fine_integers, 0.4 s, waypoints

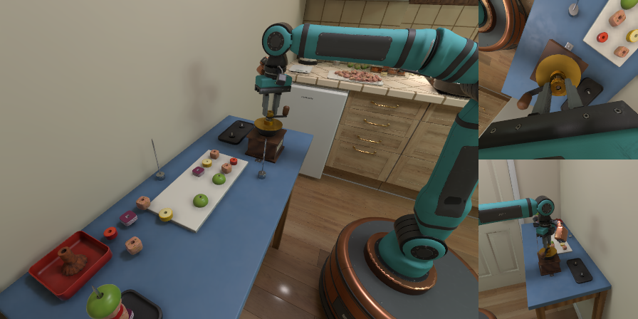R 700 0 169, 0 1 -100, 79 62 0, 27. Camera 572 711 475, 25 -77 -59, -94 -33 3
69972,26,16907,-13729,-28234,-96,2686

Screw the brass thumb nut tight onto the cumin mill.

70069,29,16647,-26176,-17321,2,1687
